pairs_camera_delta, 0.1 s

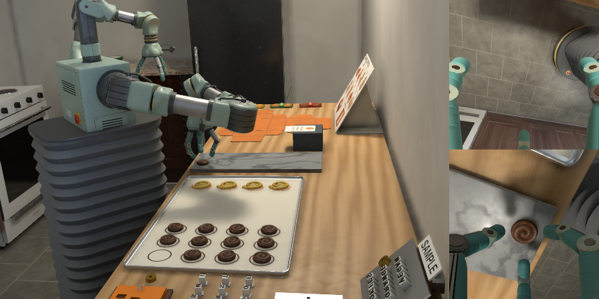R -81 10 1922, 7 95 30, -93 -5 36, 57, tips 0 -36 147, 31 18 147, -32 18 146. L -314 -330 2421, 7 95 30, 53 22 -82, 142, tips 0 82 147, 71 -41 147, -71 -41 147. Base. Camera 651, -7 -95 -31

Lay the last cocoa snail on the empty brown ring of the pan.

R: position x=+1 y=+18 z=+6 rotation rx=+0.1 ry=+0.0 rz=+0.0 grip=+1 thumb thumb_x=+0 thumb_y=+0 thumb_z=+0 index index_x=+0 index_y=+0 index_z=+0 middle middle_x=+1 middle_y=+0 middle_z=+0 | L: position x=+0 y=+0 z=+0 rotation rx=+0.1 ry=+0.0 rz=+0.0 | base forward=+0 left=+0 turn_left=+0.0
